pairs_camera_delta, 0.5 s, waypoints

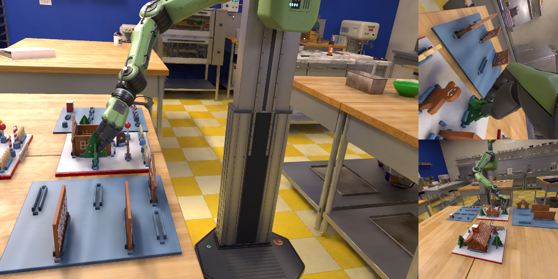R -304 19 985, -57 81 13, 23 30 -92, 0, tips 15 37 124, 16 53 126, 6 45 63, -10 43 55. Base. Camera 471, 8 -93 -36

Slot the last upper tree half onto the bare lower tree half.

position x=-2 y=+18 z=+8 rotation rx=-0.8 ry=-0.2 rz=+0.4 grip=+1 thumb thumb_x=+1 thumb_y=+11 thumb_z=-4 index index_x=+2 index_y=-11 index_z=-4 middle middle_x=+0 middle_y=+0 middle_z=+0 ring ring_x=+0 ring_y=-1 ring_z=+0
